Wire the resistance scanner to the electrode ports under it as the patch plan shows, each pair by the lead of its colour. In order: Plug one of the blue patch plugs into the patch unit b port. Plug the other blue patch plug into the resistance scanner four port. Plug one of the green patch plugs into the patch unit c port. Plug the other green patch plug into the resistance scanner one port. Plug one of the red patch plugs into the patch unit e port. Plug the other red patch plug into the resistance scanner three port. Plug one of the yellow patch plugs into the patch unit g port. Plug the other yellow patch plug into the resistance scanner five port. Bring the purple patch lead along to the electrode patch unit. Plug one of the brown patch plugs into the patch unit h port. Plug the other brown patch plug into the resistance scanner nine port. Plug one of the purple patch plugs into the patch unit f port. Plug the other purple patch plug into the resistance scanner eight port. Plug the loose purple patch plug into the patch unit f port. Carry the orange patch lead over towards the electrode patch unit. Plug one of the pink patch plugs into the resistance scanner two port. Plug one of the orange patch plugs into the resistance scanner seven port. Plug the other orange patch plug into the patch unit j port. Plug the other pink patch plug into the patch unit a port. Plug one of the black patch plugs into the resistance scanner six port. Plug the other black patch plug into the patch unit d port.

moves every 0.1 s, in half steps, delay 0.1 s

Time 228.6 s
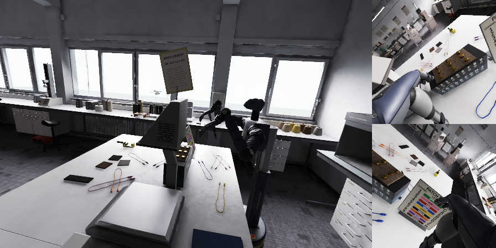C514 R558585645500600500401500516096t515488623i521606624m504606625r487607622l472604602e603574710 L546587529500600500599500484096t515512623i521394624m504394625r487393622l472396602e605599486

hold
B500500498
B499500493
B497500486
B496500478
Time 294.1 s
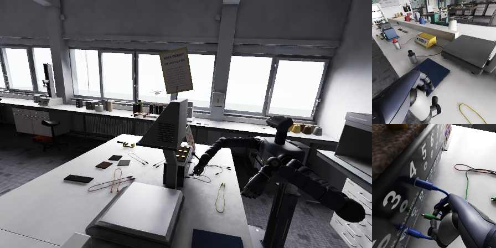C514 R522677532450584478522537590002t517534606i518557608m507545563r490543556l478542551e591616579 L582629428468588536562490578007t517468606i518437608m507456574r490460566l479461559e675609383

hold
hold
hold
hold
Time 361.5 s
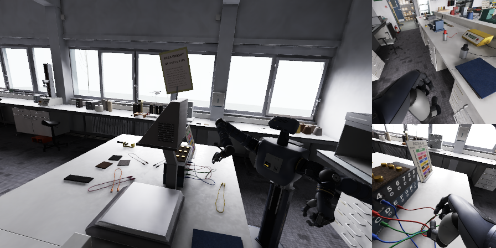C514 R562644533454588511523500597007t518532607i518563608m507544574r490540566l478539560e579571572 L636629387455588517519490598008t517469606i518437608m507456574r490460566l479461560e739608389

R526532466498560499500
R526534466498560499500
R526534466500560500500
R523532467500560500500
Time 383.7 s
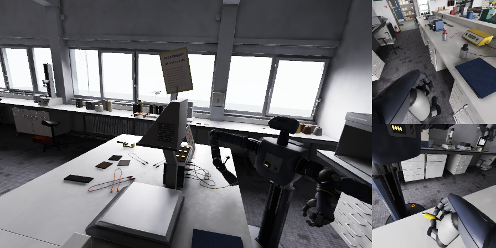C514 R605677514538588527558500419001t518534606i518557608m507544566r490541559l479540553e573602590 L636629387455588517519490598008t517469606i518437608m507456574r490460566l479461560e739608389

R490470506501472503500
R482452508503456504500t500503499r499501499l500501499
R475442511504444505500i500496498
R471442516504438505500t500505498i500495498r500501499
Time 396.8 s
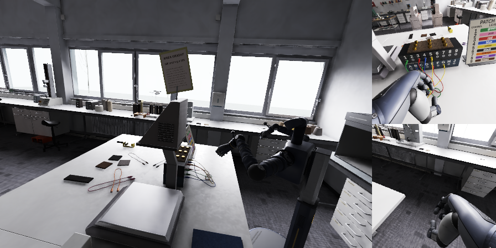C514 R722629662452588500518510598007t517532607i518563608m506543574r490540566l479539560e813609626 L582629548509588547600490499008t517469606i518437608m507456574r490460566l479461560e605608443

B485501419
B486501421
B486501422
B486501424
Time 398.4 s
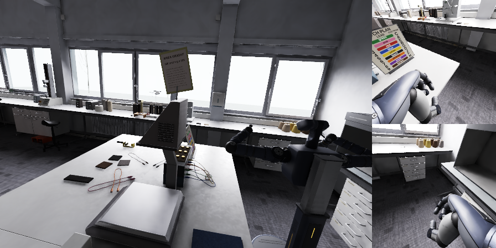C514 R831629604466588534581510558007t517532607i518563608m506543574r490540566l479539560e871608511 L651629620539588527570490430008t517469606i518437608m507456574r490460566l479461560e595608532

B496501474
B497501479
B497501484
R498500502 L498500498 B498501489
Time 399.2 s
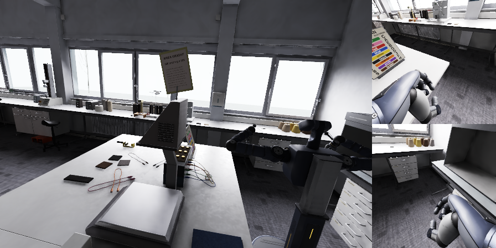C514 R839629593469588537586510550007t517532607i518563608m506543574r490540566l479539560e871608495 L661629624542588524564490424008t517469606i518437608m507456574r490460566l479461560e598608543

B519501502
B525501501
B532501501
B538500502
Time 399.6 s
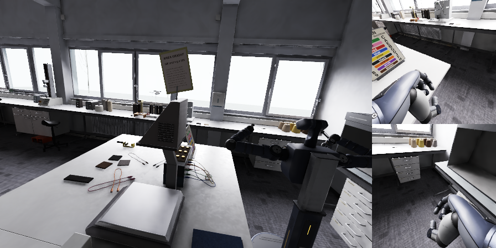C514 R838629605468588536585510552007t517532607i518563608m506543574r490540566l479539560e873608506 L660629631541588525566490426008t517469606i518437608m507456574r490460566l479461560e599608547

B543500503
R501500504 B548500505
B553500507
B557500509
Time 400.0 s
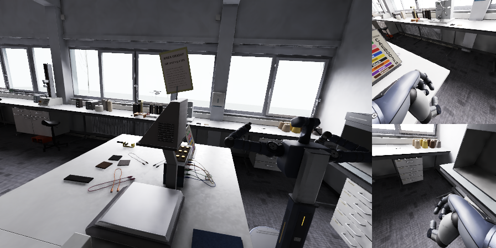C514 R838629627467588535583510555007t517532607i518563608m506543574r490540566l479539560e875608528 L659629649540588526568490427008t517469606i518437608m507456574r490460566l479461560e600608562

B561500510
B565500511
B567500513
B569500515
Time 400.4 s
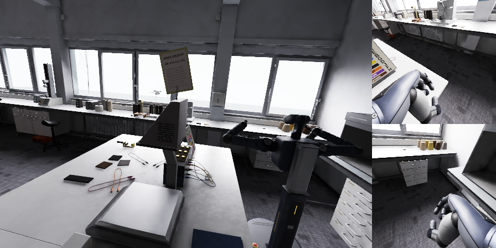C514 R837629658465588534581510558007t517532607i518563608m506543574r490540566l479539560e877608559 L657629673539588528571490430008t517469606i518437608m507456574r490460566l479461560e601608584

B571500515
B573500516
B573500517
B572501518
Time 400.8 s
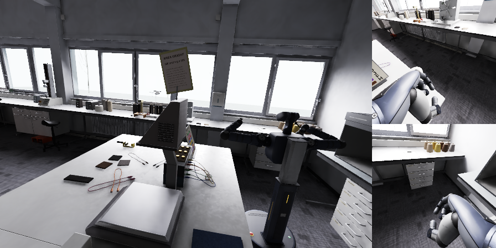C514 R834629694464588532578510561007t517532607i518563608m506543574r490540566l479539560e879608597 L653629701538588529574490433008t517469606i518437608m507456574r490460566l479461560e602608608

B572501518
B571501516
B568501515
L500500500 B565501516
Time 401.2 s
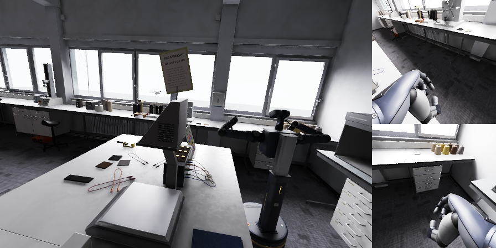C514 R828629730462588530575510565007t517532607i518563608m506543574r490540566l479539560e878608635 L648629727536588531577490437008t517469606i518437608m507456574r490460566l479461560e601608633

B563501514
B560500513
B555500513
B550500513
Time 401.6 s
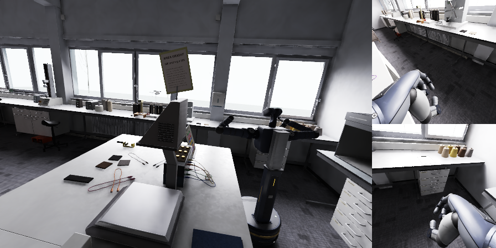C514 R822629761461588528572510568007t517532607i518563608m506543574r490540566l479539560e876608669 L642629751535588532580490440008t517469606i518437608m507456574r490460566l479461560e599608655

B546500512
B540500510
B534500509
B529500507
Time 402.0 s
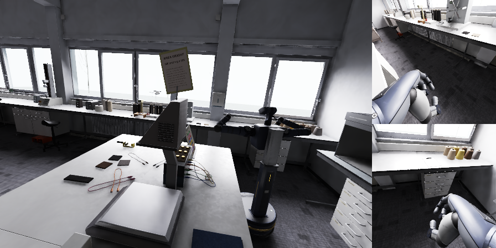C514 R817629783460588527570510571007t517532607i518563608m506543574r490540566l479539560e874608694 L637629767534588533582490443008t517469606i518437608m507456574r490460566l479461560e597608670

B523500506
B516500504
B509500502
hold
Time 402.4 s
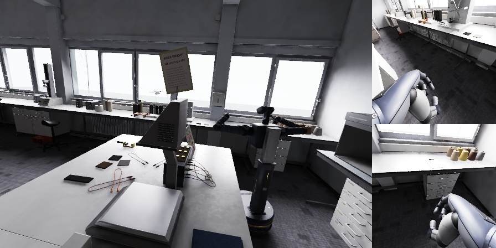C514 R814629793460588526569510572007t517532607i518563608m506543574r490540566l479539560e872608706 L635629774534588534582490444008t517469606i518437608m507456574r490460566l479461560e596608678

B502500502
B505500503
B509500505
B512500507
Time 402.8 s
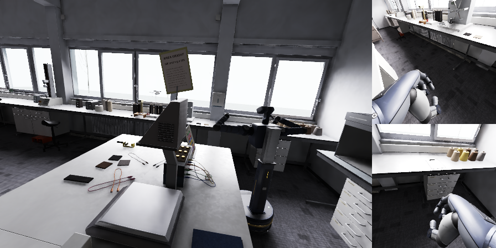C514 R814629794460588527569510572007t517532607i518563608m506543574r490540566l479539560e872608709 L634629774533588535583490445008t517469606i518437608m507456574r490460566l479461560e596608679

B516500509
B519500510
B522500512
B525500514
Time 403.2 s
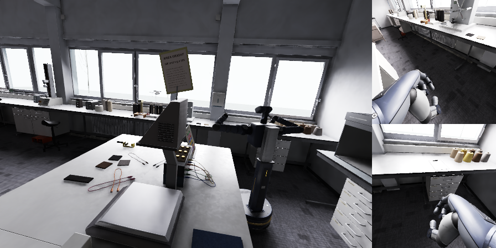C514 R809629804459588525567510574007t517532607i518563608m506543574r490540566l479539560e870608719 L630629779532588535584490447008t517469606i518437608m507456574r490460566l479461560e595608682

B529501516
B532501517
B535501517
B538501518
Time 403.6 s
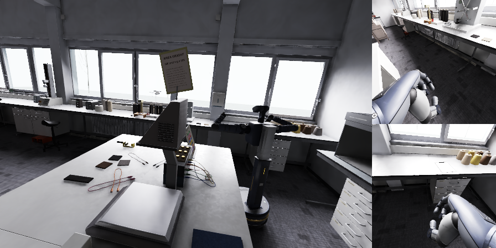C514 R801629820458588523563510577007t517532607i518563608m506543574r490540566l479539560e866608738 L623629787531588537587490451008t517469606i518437608m507456574r490460566l479461560e593608687

B541501521
R498500502 B544501523
B547501524
L498502501 B549501526
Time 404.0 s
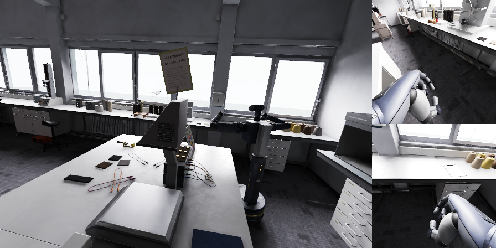C514 R788629842456588520557510581007t517532607i518563608m506543574r490540566l479539560e859608763 L613629797528588539590490457008t517469606i518437608m507456574r490460566l479461560e590608696

B552501527
B554502529
B557502530
L498500499 B559502530
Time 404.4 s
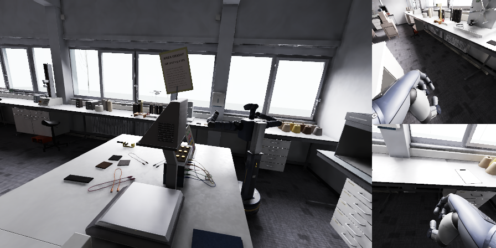C514 R769629869455588516550510586007t517532607i518563608m506543574r490540566l479539560e847608795 L599629808524588541593490465008t517469606i518437608m507456574r490460566l479461560e585609706

B561502530
B563502533
B565502534
B567502535
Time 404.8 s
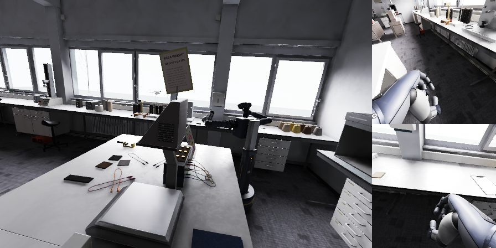C514 R745629898453588512541510590007t517532607i518563608m506543574r490540566l479539560e830608832 L582629821520588543596490474008t517469606i518437608m507456574r490460566l479461560e578609717

B568502536
B569502537
B571503537
R498500499 B573503538
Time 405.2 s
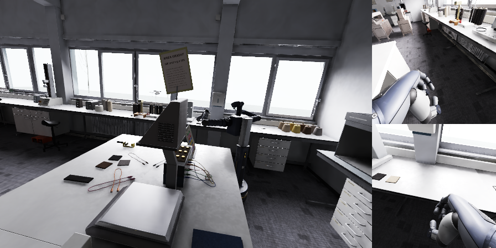C514 R715629927452588507531510594007t517532607i518563608m506543574r490540566l479539560e807608870 L561629833515588545598490485008t517469606i518437608m507456574r490460566l479461560e569609729

B573503538
B574503538
B575503538
B575503538
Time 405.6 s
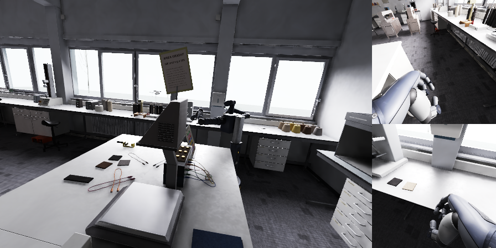C514 R679629955452588501520510598007t517532607i518563608m506543574r490540566l479539560e777608909 L537629843510588547599490497008t517469606i518437608m507456574r490460566l479461560e558609740

B576503539
B576503540
B576503540
B576503539
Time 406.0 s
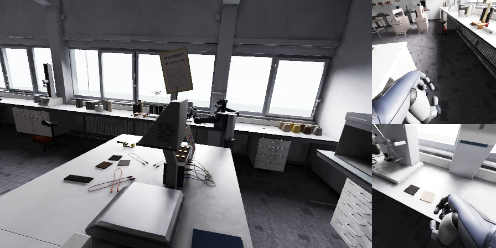C514 R638629979452588495507510599007t517532607i518563608m506543574r490540566l479539560e742608945 L512629850504588548599490509008t517469606i518437608m507456574r490460566l479461560e545609750

B576503539
B576503539
B575503539
B574503539
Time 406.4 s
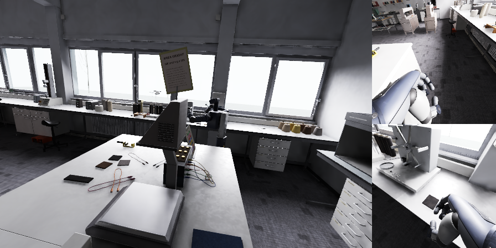C514 R596629997453588489495510599007t517532607i518563608m506543574r490540566l479539560e702608977 L486629854498588548597490521008t517469606i518437608m507456574r490460566l479461560e531609759

B574503539
B573503537
B572503537
B570503536
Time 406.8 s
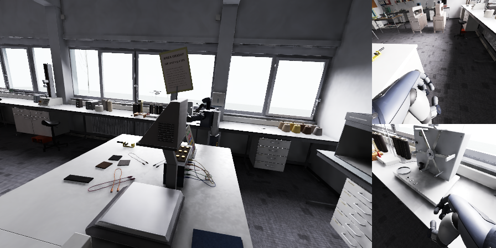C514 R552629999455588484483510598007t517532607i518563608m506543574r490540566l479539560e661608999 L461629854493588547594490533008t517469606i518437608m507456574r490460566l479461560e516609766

B569503535
B568502534
B566502533
B564502532
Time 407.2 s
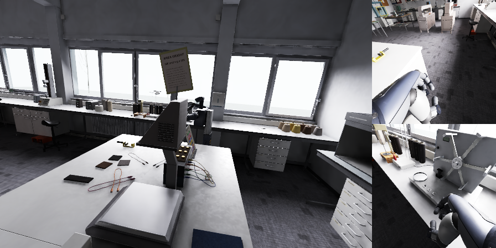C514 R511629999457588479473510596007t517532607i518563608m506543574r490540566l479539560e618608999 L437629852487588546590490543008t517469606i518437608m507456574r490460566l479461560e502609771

B562502532
B560502530
B558502529
B556502528
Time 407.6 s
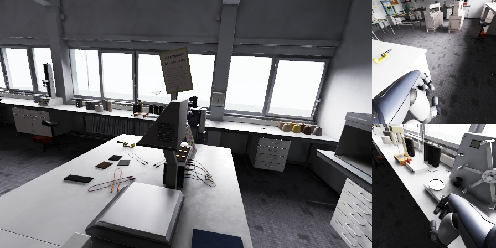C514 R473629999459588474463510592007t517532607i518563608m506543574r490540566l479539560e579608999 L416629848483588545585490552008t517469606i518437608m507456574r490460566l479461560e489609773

B553502526
B551501524
B548501522
B546501523
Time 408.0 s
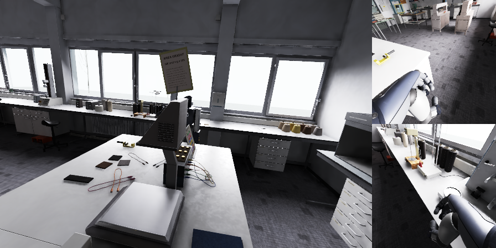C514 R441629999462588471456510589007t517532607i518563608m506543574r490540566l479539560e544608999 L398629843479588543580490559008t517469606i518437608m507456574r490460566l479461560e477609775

B543501522
B540501519
L500500500 B537501517
R504498501 B534500516
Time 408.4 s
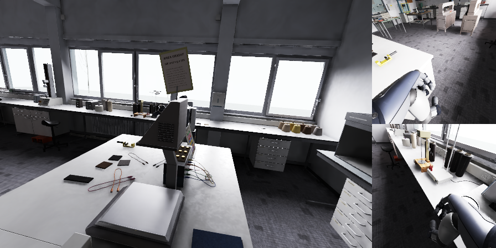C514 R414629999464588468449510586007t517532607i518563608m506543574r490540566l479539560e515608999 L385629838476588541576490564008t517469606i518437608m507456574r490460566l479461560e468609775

B531500514
B527500514
B524500513
B521500511
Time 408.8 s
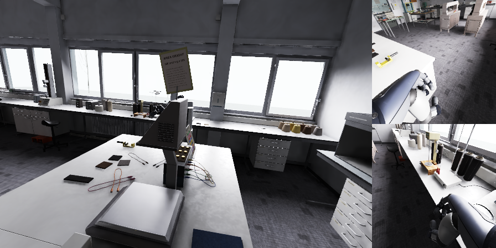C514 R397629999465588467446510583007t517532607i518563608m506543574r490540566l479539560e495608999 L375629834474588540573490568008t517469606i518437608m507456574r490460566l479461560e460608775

B518500509
B515500508
B511500507
R502500500 B508500506
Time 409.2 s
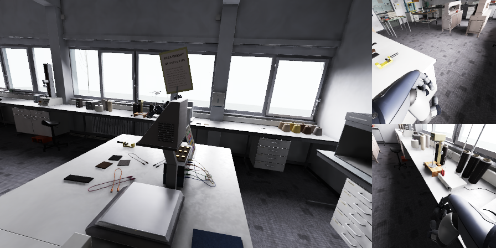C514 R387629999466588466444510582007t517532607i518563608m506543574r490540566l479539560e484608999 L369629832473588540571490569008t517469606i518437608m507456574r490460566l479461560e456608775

B505500504
hold
hold
hold
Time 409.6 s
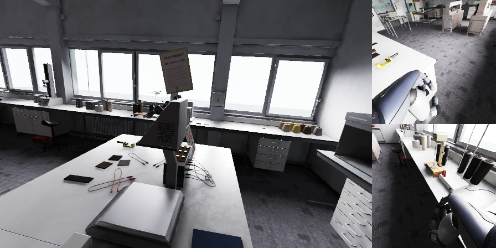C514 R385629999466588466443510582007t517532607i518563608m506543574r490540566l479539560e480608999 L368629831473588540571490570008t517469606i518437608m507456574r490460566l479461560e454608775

B501500501
B505500505
B510500513
B516500521
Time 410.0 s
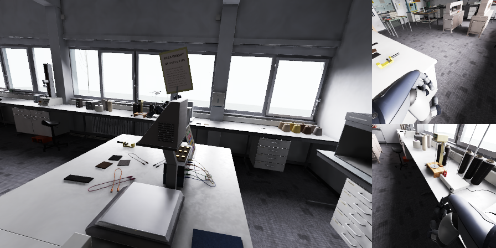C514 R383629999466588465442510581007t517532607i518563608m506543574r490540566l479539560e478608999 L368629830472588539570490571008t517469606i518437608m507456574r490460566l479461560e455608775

L496502498 B523501529
B529501536
R494500496 B534501541
L498502498 B538501547
